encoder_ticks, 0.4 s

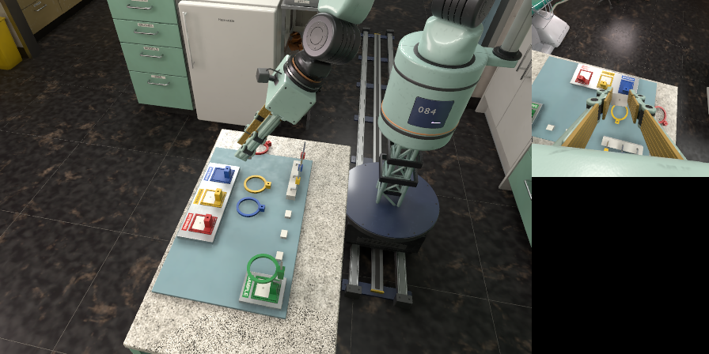R joints 33 36 118 99 -24 -55, 608 -540 169, 7 -53 -85, -99 -13 0, 39. Torso joints 190. Base. Camera 1276 -342 788, -67 -15 -73, -21 98 0
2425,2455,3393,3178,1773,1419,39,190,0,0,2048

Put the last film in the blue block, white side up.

2471,2532,3325,3144,1762,1465,36,190,0,0,2048
